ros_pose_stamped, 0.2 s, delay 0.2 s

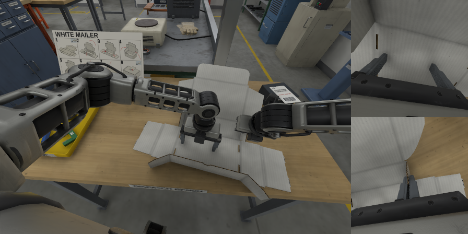R 484 -144 869, 49 0 -87, 0 -100 0, 3. L 415 14 815, 0 0 -100, -1 -100 0, 109. Base. Head 16 49. Camera 114 21 1300, 64 18 -75, 27 -96 0
right_pose: {position: {x: 0.4842, y: -0.1439, z: 0.8686}, orientation: {x: 0.968, y: -0.002, z: 0.252, w: 0.000}}
right_gripper: {position: 0.0030}
left_pose: {position: {x: 0.4147, y: 0.0140, z: 0.8149}, orientation: {x: -1.000, y: 0.004, z: -0.001, w: 0.000}}
left_gripper: {position: 0.1091}
base: {forward: 0.0000, left: 0.0000, turn_left: 0.000}
head: {pan: 0.271, tilt: 0.850}

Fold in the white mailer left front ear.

right_pose: {position: {x: 0.4386, y: -0.1423, z: 0.8416}, orientation: {x: 0.976, y: 0.003, z: 0.216, w: 0.001}}
right_gripper: {position: 0.0041}
left_pose: {position: {x: 0.4143, y: 0.0165, z: 0.8034}, orientation: {x: -1.000, y: 0.001, z: 0.000, w: 0.008}}
left_gripper: {position: 0.1097}
base: {forward: -0.0002, left: 0.0001, turn_left: 0.000}
